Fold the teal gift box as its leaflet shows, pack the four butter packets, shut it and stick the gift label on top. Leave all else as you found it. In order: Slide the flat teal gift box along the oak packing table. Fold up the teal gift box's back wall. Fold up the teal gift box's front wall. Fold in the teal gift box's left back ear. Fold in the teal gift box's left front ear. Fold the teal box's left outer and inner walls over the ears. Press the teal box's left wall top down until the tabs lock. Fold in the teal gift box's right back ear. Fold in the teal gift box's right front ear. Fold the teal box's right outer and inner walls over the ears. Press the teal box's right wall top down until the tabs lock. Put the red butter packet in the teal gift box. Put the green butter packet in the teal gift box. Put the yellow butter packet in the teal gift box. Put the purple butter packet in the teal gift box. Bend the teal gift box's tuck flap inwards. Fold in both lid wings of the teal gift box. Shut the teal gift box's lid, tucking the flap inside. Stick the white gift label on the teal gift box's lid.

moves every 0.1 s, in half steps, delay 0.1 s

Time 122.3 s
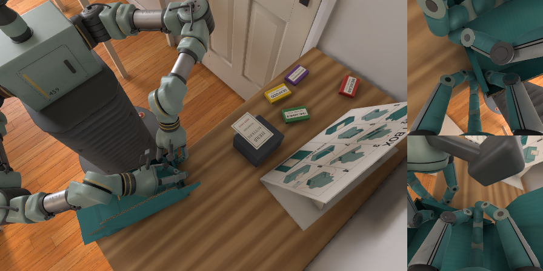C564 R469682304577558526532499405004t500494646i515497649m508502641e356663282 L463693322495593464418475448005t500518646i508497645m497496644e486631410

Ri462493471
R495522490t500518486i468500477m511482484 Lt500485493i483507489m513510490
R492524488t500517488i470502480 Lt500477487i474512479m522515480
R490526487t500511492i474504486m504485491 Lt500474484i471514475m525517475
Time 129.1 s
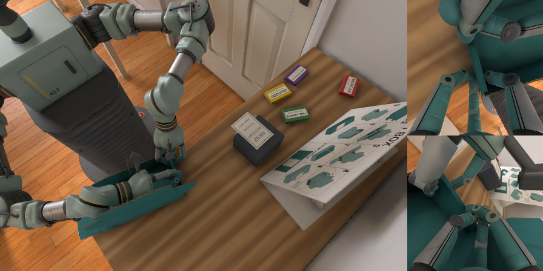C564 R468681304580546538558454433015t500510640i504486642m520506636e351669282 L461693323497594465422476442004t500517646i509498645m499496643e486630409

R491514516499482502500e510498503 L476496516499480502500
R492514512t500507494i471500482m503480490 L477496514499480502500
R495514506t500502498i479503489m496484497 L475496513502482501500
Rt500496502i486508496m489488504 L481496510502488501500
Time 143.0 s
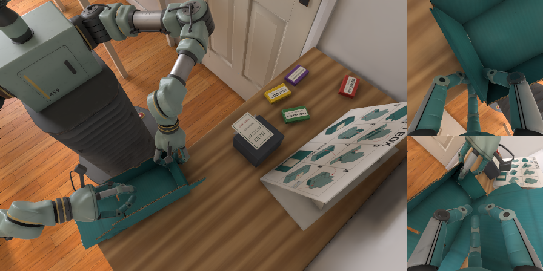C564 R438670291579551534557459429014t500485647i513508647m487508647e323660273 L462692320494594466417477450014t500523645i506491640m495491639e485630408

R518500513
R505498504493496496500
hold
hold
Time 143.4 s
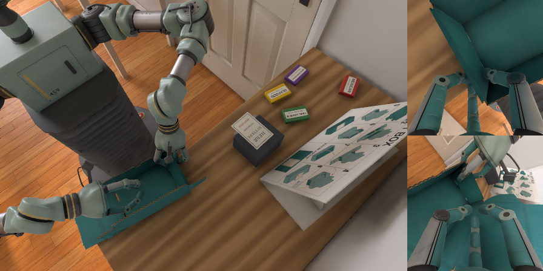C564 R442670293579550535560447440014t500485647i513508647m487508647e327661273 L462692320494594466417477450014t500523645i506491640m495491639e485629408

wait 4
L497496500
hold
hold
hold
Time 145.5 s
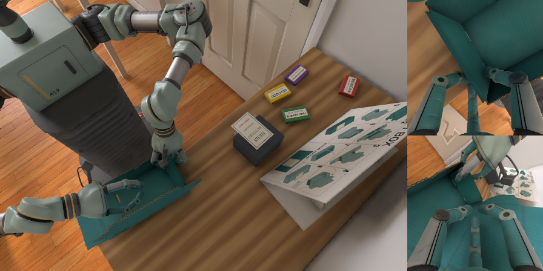C564 R442670293579550535560447439014t500485647i513508647m487508647e327661273 L461692320499596472414485452019t500527645i508490641m493489640e482626402

L493506502518498479500t500498499
L493506502520498480500t500498499m500501499
L493506502520496480500t500502501i511500506m489501506
L496506502514498483500t500497500i504504503m495505504
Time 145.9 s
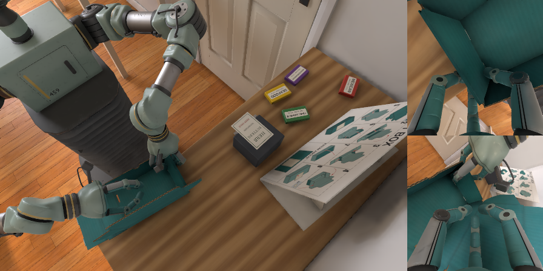C564 R441670293579550535560447439014t500485647i513508647m487508647e327661273 L460693320510598482413500450020t500526644i509489640m493488639e477620394

L499504502509498489500t500490497i494509497m504509498
L500502503504500493500t500482493i479514486m520514486
L500500503504500495500t500480491i476515483m524515482
L500498503502500494500t500480491i482512486m519512485
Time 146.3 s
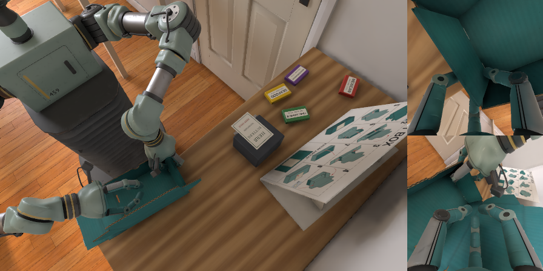C564 R441670293579550535560447439014t500485647i513508647m487508647e327661273 L460694320517598488414508450014t500524644i507492640m494492641e475619391

R497496503 L500498503502498494500t500478490i483513487m518513486
L502498504t500477489i482513486m519513485
L502498504503500497500m520513484
L502496504i481514485
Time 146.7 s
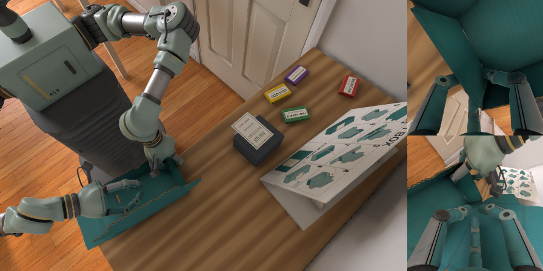C564 R441670293579550535560447439014t500485647i513508647m487508647e327661273 L461694320519598489415511449012t500522644i506491641m495492641e475618390

L502496504501500498500
hold
L500496503
L500496503
hold
Lt500479490i480515484m521514483
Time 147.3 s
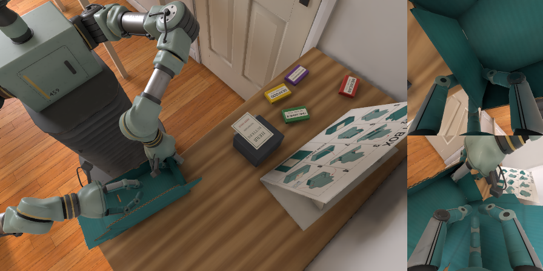C564 R441670293579550535560447439014t500485647i513508647m487508647e327661273 L461694321519598490415512449012t500522644i506491641m495491641e474618391

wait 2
R518526513498500511500t500501500i499499500m501499500
R537556524496498526500t500507497i491495495m509495495 Li480514483m522513482
R555578534494498534500t500503500i497498500m503498500
R559582535493498536500t500506497i492495496m508496496 L502498501
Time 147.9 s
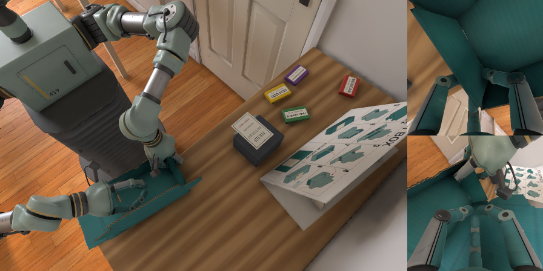C564 R446677295573559535565453441004t500489645i508505644m492505644e334660274 L461693321519598490415512449012t500522644i506491641m495491641e474618391

R552580532t500512494i485491491m515492491
R542574528497500513500t500501500i499500500m501500500
R531568522t500500501i499500500m501500500
R524560518t500497502i502502502m497502502 Lt500480490m522513481
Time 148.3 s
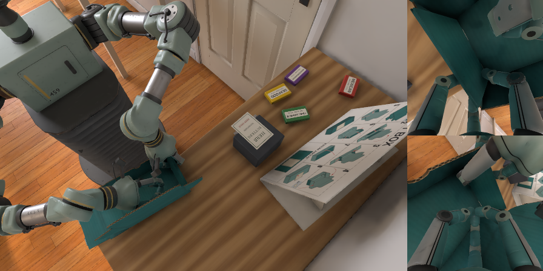C564 R453689300566567534570459442000t500491645i507504644m494504644e344660277 L461694321519598490415512449012t500522644i506491641m495491641e474618391

R512552510t500501500i499500500m501499500
R503540505t500501500i499500500m501500500
R496526502t500498501i502501501m498501501 Lt500479490i478516481m524513480
R496522499t500495503
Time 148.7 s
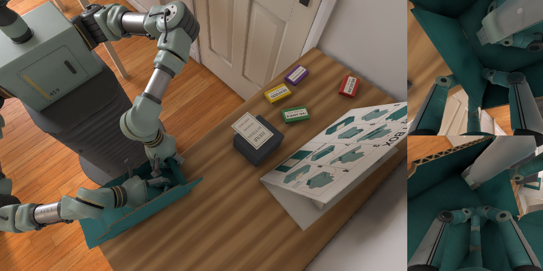C564 R455696301567566534570459442000t500494644i508505645m493505645e346665279 L461694321520598489415512449012t500522644i506491641m495491641e475618391

Rt500493504m496500502
Rt500491505m496499502
Rt500490505m495499502
Rt500489506m495498503
Rt500488506m494498503 L499496502498500506500
Rt500487506m493498503 L500496503490500518500
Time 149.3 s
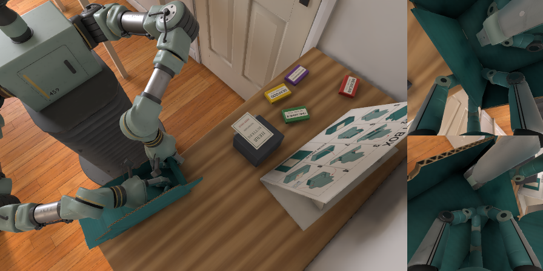C564 R455696301567566534570458442001t500494644i509506646m493506646e346666279 L461694321519598489415512449012t500522644i506491641m495491641e475618390

Rt500486506 L502494504484500528500t500480491i477516480m525513479
Rt500485507m492499503 L502494504480500533500
Rt500484507 L503494503478500534500t500476487i480517483m520518483
Rt500483507m491499503 L503494503480500533500i479517483
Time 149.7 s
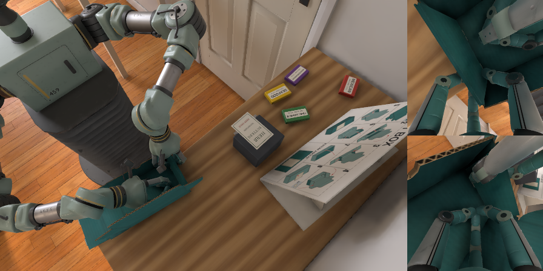C564 R455696301567566534570458442002t500494644i510506646m493505646e346666279 L461694321505598481414494449011t500521645i506492641m496491641e479622397

Rt500482507 L502494501484500528500t500475487
Rm490499503
Rt500481508 Lm520517482
Rt500480508m489499503 Lt500475486
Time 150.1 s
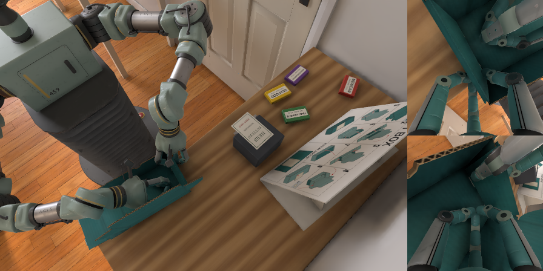C564 R455696301567566534570458442002t500493645i510506646m493505646e346665279 L462694321492596473416479450011t500521646i506492642m496492641e484628404

R497524500m489500503
Rt500479508
hold
Rt500479507m489500503
Rt500478507 L498498499500500500500
hold
Rm489501504
hold
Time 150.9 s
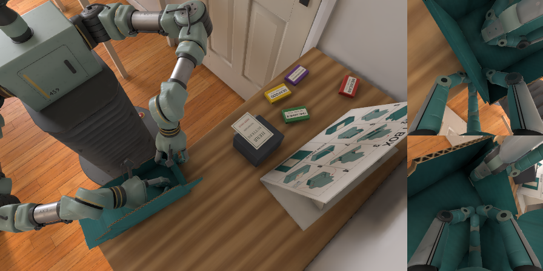C564 R456696301568566533570458442004t500491645i510506646m491505646e346665279 L462694321492596473416479450011t500521646i506492642m496492641e484629405

L500498500500500500500
hold
Lm519517482
Rt500478508m489502505 Li480516482m518517482
Lt500476486i481516483m517515483
Rm488502505 Lt500488494i492508493m507508493
Lt500501500i503500500m497500500
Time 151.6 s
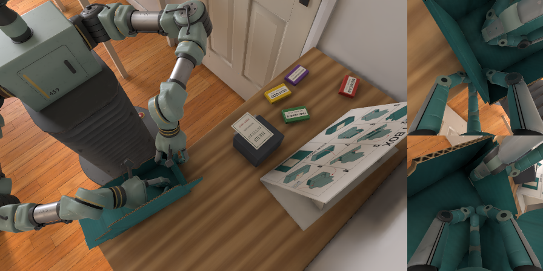C564 R456695301568566533570458442004t500491645i510506646m491504646e346665279 L462694321493596474416480449010t500521646i506493642m496492641e484628404

Rm488503504 Lt500501500i505499500m495499500
Lt500502500i506499501m494499501
Rm488504504 L500500500t500502500i506499501m495499501
Lt500505500i511496503m487495503
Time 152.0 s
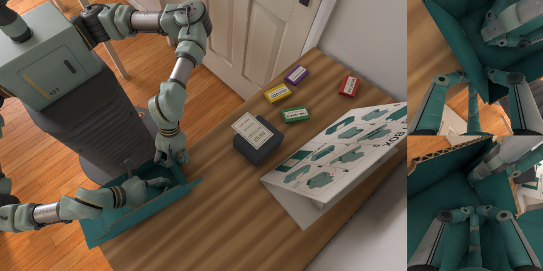C564 R456695301568566533569458442004t500491646i510506646m491504646e346665279 L462693321492596473416479450018t500525647i510491642m493491641e484629405

Lt500505499i512495503m484495504
Lt500505499i510496503m485496504
Lm492498502
Lt500502500m497500501
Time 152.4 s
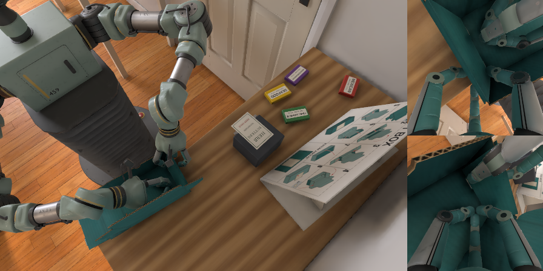C564 R456695301568565533569458442005t500491645i510506646m491505646e346665279 L462694321492596473416479450039t500532646i522487645m478486645e484629405

Rm488504504 Li501499501
Rm488504505 Lt500500501
Lt500499501
Lm501500500
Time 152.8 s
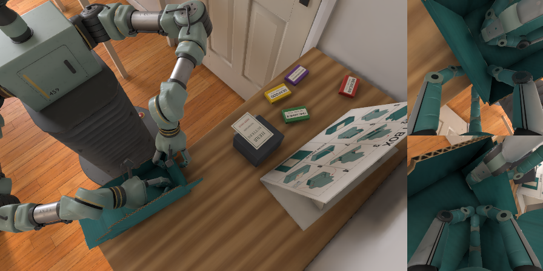C564 R456695301568565533569458442005t500491646i510506646m490506647e346665279 L462694321492596473416479450045t500534647i525486646m475486646e484629405

Lt500498500
Lt500497499
hold
Rt500479507
Lt500497500
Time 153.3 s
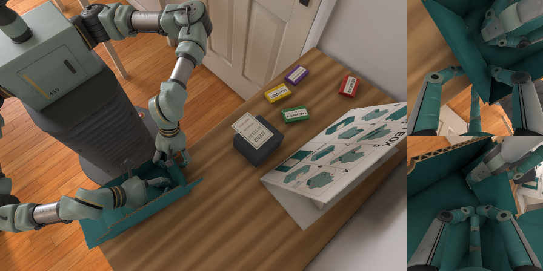C564 R456695301568565533569457442005t500491646i510506646m490506647e346665279 L462694321492596473416479450043t500532647i525486646m475486646e484629405

hold
Lt500497500
hold
hold
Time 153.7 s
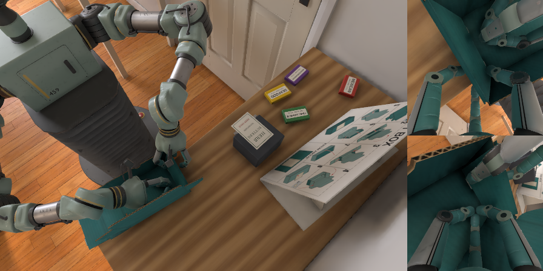C564 R456695301568565533569457442005t500491646i510506646m490506647e346665279 L462694321492596473416479450042t500531647i525486646m476486646e484629405

hold
hold
Lt500498499
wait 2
L498498499501502496500
L497498497506502487500
L495500496514502478500
L494502498516500472500
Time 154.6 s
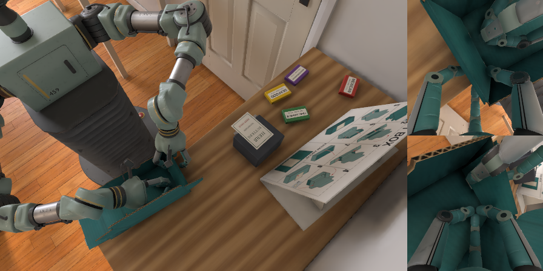C564 R456695301568566533569457442005t500491646i510506646m490506647e346665279 L462694321495597475415483450042t500531646i525486646m476486646e483626402

L497506497519500469500
L497506497519500469500
L498506499515500473500t500499500
hold
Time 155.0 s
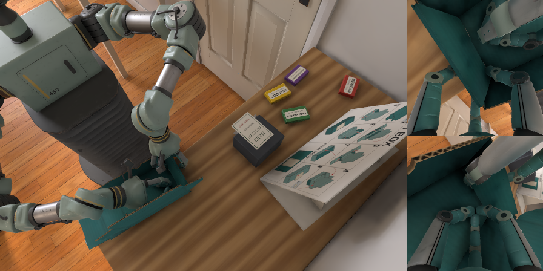C564 R456695301568565533569457442005t500491646i510506646m490506647e346665279 L461694321512598485414503449042t500530646i525486646m476486646e477621393

hold
hold
Lt500501500i496502500m503502500
hold
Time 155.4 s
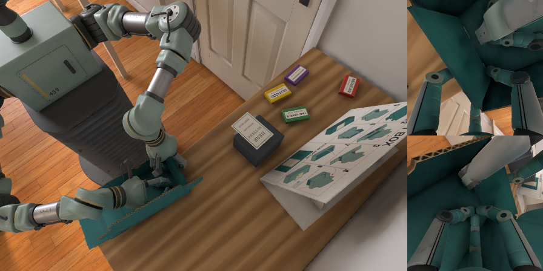C564 R456695301568565533569457442005t500491646i510506646m490506647e346665279 L461695321517598487414508449042t500531646i525486646m476486646e476620392

Rm489503504 Li496502500m503502500
Li496503500m503502500
Rt500480506 Li496503500m503502500
Li496503500m504502500
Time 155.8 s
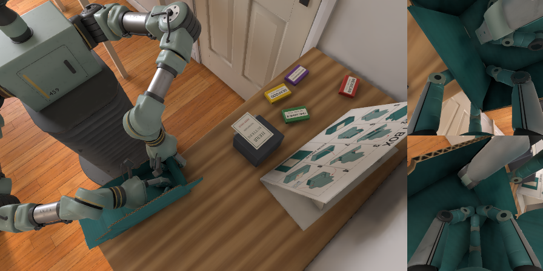C564 R456695301568565533569457442005t500491646i510506646m490506647e346665279 L461695321517598487414508449037t500532647i520488646m479488646e476620392

Li496502500
Rt500480507 Li496502500m504502500
Li495503500
Li495503500m504502500
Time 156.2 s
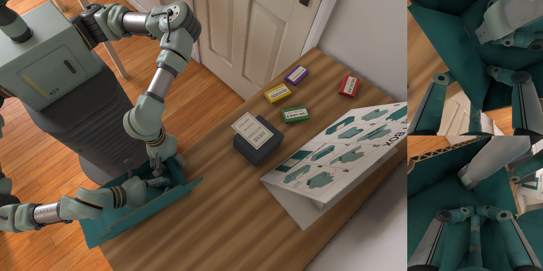C564 R456696301568565533569457442005t500490645i510506646m491506647e346665279 L462695321517598487414508449032t500532647i516490647m483490646e476620392

Rm488502504 Li495504499m499500500
Li494504499m499500500
Li494504499
Li494505499
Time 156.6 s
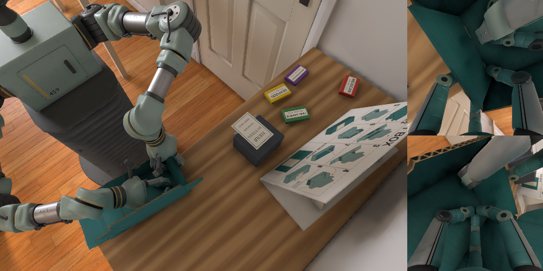C564 R456696301568565533569457442005t500490645i510506646m491506647e346665279 L462695321517598487414508449028t500533647i512491648m483490646e476620392

Li494505499
Rt500481508 Li493506498
Li496504498m501501500
Rm488501504 Lt500488496i484512488m514508492
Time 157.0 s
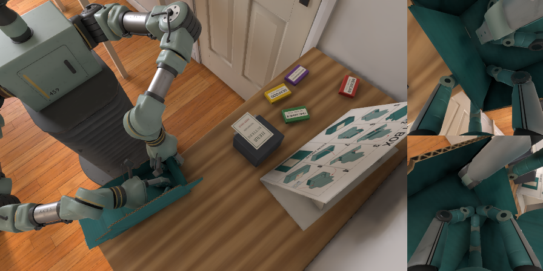C564 R456696301568566533569458442005t500491645i510506646m490506647e346665279 L462695321517598487414508449027t500533647i509492649m483490647e476620392

Lt500477491i473518477m526515483
Lt500472487i468522469m530517476
Li474520474m522515482
Rt500480507 Lt500477489i474520475m524515481
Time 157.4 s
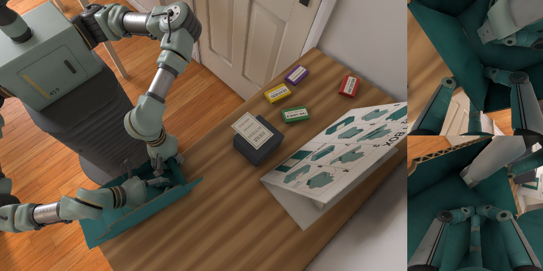C564 R456696301568566533570458442005t500491645i510506646m490507647e346665278 L462695321517598488414509449012t500526645i503495644m492494642e476620392

Rm489500504
hold
Rm489499504
Rt500479507
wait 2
Rt500480507 L497494500495500509500
L502494501490500518500
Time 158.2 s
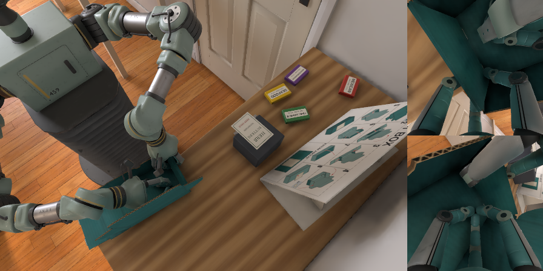C564 R456695301568566533570458442005t500491646i510506646m491506647e346665278 L462695321517598488414509449010t500525644i503495645m492495642e476620392

L505494504486500525500
Rm488499503 L506496505485500527500
L507496504485500527500t500477489i472518474
L507496504483500525500t500476488i472518474
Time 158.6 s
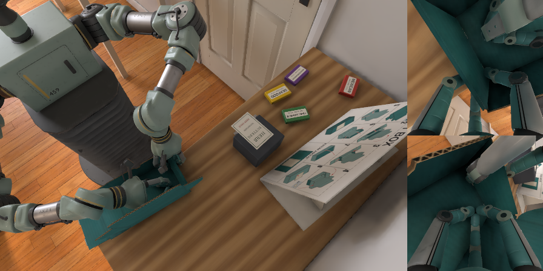C564 R456695301568565533569458442005t500491646i510506646m491506647e346665279 L463696321507598482414496449010t500526645i503497644m493496642e480624398

L505494504487500518500
L503494503
hold
Rm489498503
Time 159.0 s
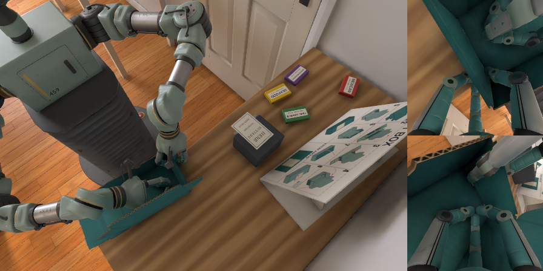C564 R456695301568565533569458442005t500491646i510506646m490506647e346665279 L463696322496597475415484450009t500527646i502497644m493497642e484628403

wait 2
Lt500487495i485510489m513507492
Lt500499500i499500500m501500500
Lt500501500i501499500m499499500
Rt500481507 L502496501t500502500i502499500m498499500
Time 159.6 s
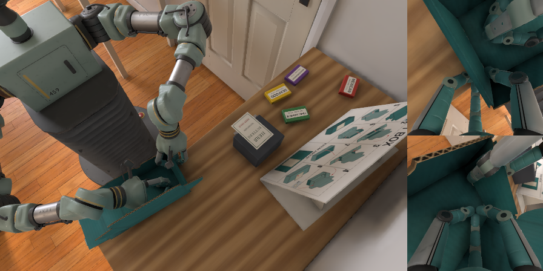C564 R456695301568565533570458442005t500491646i510506646m490506647e346665279 L463695322496597475415484450011t500528646i503497645m492496643e484628404

Lt500502499i503499499m497499499
Lt500505499i509495500m490494501
Rm489497502 Lt500505500i517491501m488492503
Lt500505500i517491502m489492504
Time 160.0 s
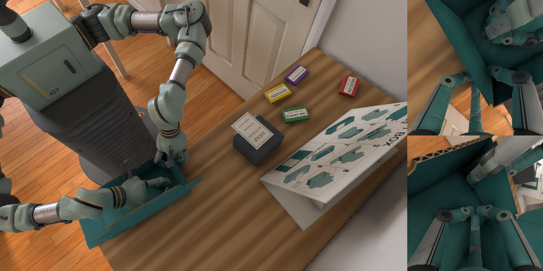C564 R456695301568565533569457442005t500491646i510506646m490506647e346665279 L463695322495597475415483450025t500535646i509494645m486493643e484628404

Lt500504500m493495502
Li507497501m496497501
hold
Lt500499500m498499501
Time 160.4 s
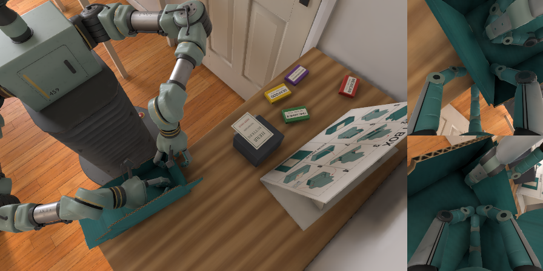C564 R456695301568565533569457442005t500491646i510506646m490506646e346665279 L463695322495597475415483450046t500540646i523486647m477487646e484628404

hold
Lt500498500
Lt500498500
Rm490496503 Lt500497500
hold
